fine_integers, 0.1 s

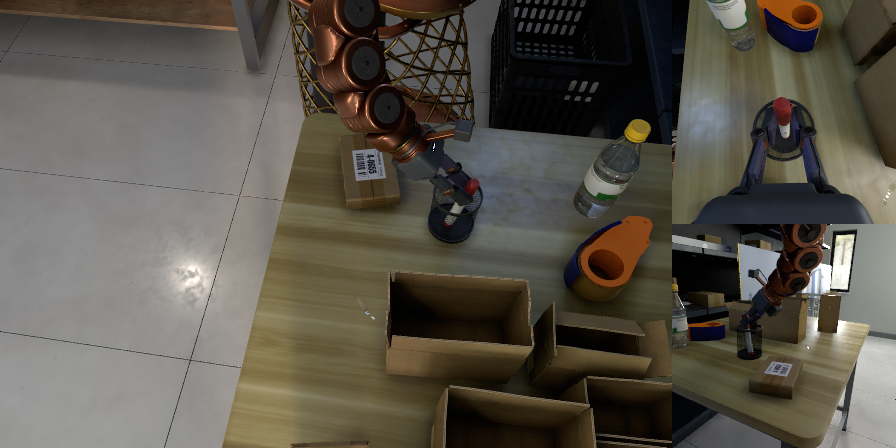R 454 -501 116, 66 27 -70, 38 -92 0, 19. Camera 631 -1029 891, -34 39 -86, 79 61 -4
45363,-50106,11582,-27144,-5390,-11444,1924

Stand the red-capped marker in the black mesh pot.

45363,-50115,11570,-27144,-5392,-11443,3241
